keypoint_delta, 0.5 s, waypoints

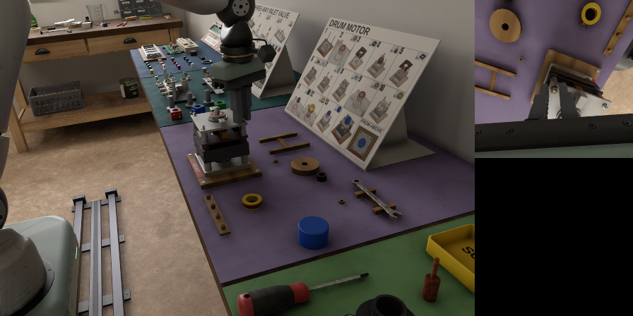R -11 305 783, 0 100 0, -72 0 -69, 15. Camera 442, -3 46 89, 100 7 0

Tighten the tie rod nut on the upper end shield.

R500500500490500489511500510
